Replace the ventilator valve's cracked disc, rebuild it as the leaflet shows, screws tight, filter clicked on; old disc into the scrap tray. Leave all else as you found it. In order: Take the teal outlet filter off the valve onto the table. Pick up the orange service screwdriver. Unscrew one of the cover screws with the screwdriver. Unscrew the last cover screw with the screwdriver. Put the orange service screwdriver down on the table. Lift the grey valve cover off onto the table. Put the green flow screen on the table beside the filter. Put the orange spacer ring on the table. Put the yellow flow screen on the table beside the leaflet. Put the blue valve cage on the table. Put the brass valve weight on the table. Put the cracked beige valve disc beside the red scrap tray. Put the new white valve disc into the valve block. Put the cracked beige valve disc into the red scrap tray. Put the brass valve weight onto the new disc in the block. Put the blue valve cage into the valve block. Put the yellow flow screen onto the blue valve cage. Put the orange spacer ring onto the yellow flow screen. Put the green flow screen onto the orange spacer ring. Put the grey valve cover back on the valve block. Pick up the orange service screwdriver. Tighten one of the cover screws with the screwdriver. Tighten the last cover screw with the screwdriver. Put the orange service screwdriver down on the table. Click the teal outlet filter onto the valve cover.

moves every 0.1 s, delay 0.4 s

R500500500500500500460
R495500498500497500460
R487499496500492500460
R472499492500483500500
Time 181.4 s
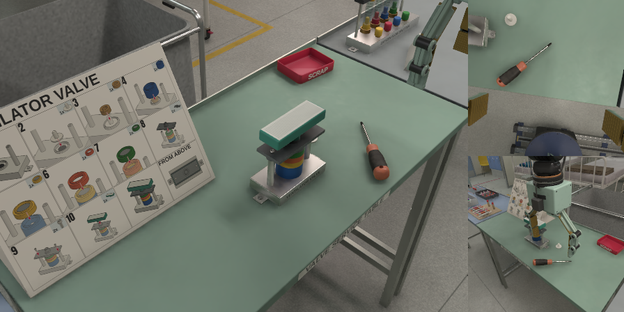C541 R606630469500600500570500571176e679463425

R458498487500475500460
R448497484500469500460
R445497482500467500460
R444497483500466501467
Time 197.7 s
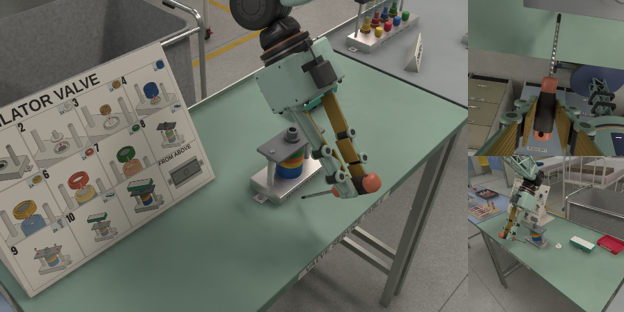C541 R554650411547575453571500571032e613529422

R485483516515500515500
R485483516516500516500
R483485517516500515500
R483486517516500514500
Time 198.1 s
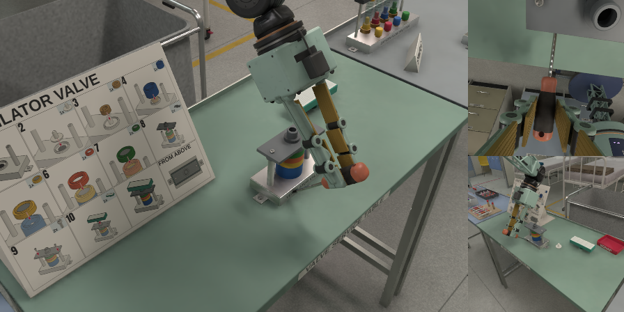C541 R549646416542581458571500570032e616523421

R482489517516500514500
R483490517515500514500
R485492516514500514500
R487494513512500512500
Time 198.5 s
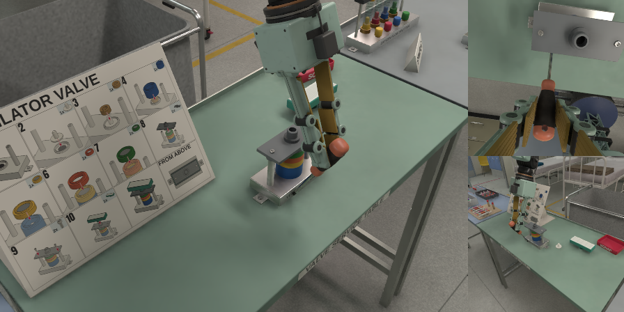C541 R542640423524594475571500570032e625507415

R491496509509500509500
R494497505506500505500
R499493502504500503500
R502489499
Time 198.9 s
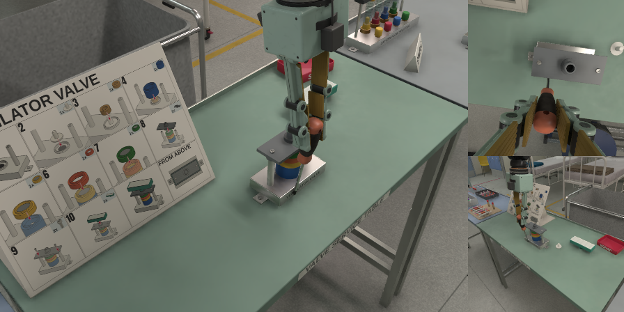C541 R536637429507599492571501570032e632496410

R503486497
R502488497
R502494498
hold
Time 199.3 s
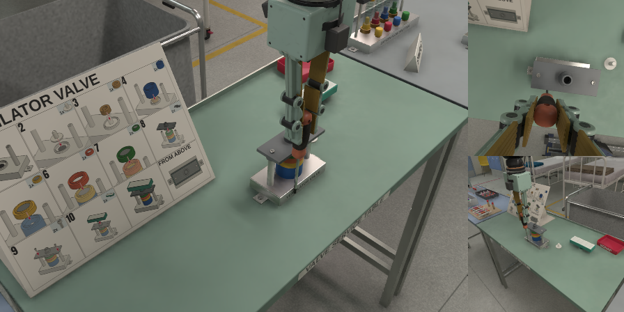C541 R534635431501600499571500570031e635493408

hold
hold
hold
R500497500500505500500
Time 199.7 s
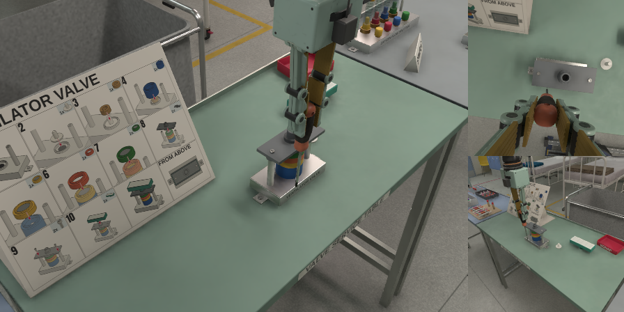C541 R535631430500600500571500570031e637490407

R500493499500513500500
R500487499500524500500
R499483500500533500500
R499481500500538500500
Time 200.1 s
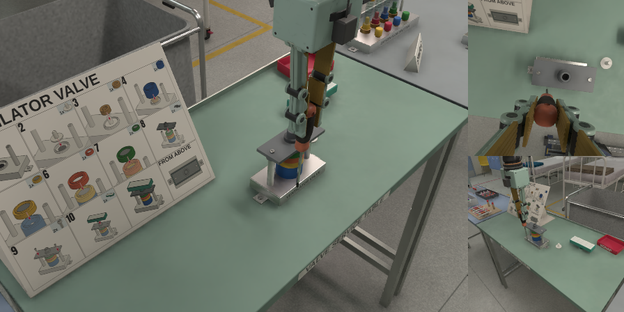C541 R535631430500600500572500570031e637490407

R500481500500539500500
R500481499500540500500
R500480500500540500500
R499479500500540500500
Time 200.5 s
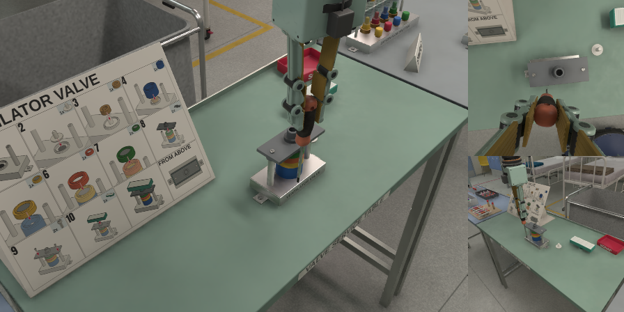C541 R535625430500600500592500539031e639488406

R499479500500540500500
R499479500499540500500
R499480500499540500500
R495483502500540500500
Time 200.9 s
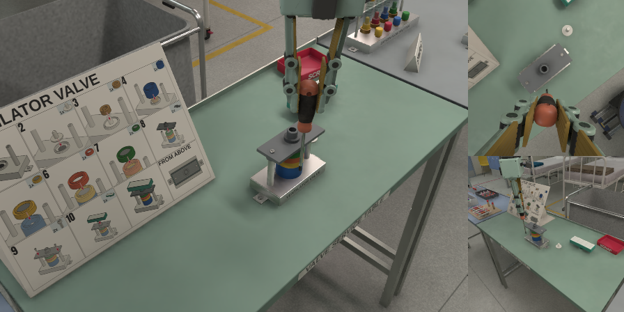C541 R535617430500600500598500482031e641486405

R489488504500540499500
R482496507500540499500
R478501510500540500500
R477502510500537501500
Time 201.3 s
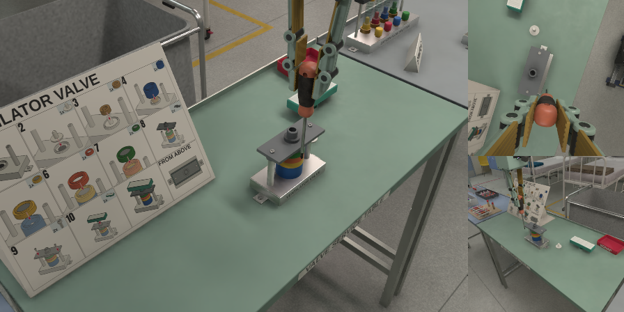C541 R534609430500600500573500431031e643484405

R480501508500531501500
R485501506501522501500
R491501504501514501500
R496501502501507501500
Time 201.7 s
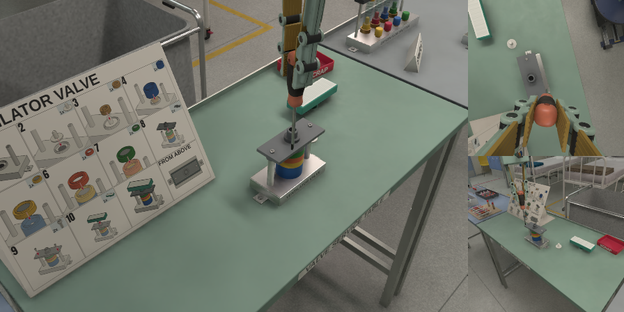C541 R527607433501600500523500403031e636491408

hold
hold
hold
R499503501
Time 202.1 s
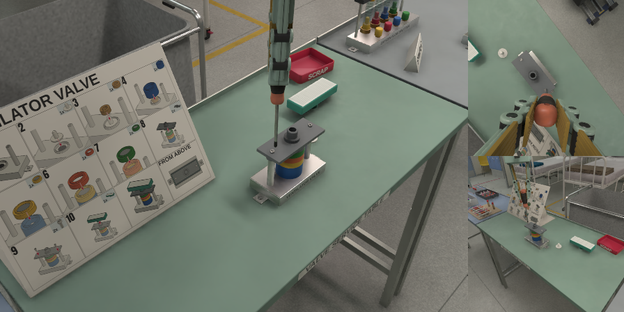C541 R522608435501600500494500400031e633495409

R498507502
R499508502
R500506501
R500505500
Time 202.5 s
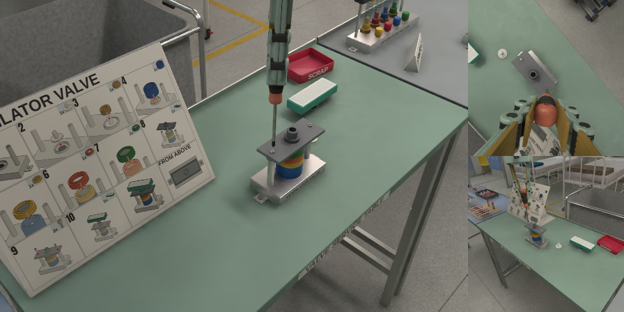C541 R521608435500600500494500400031e633495408

R500506500500497500500
R500504500500483500500
R500504499500468501500
R499504499500459500500
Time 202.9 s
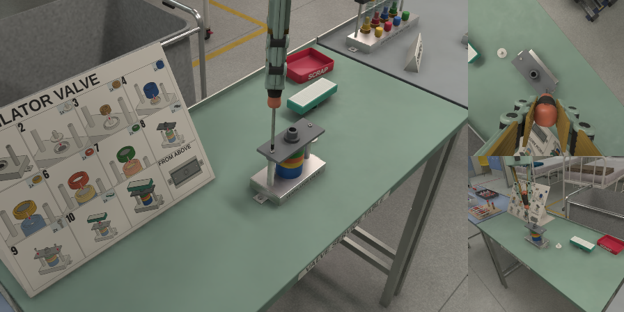C541 R521610435500600500494500400031e632496409

R499504498500457500500
R499504498500457500500
R501504498500457501500
R501504499500456500500
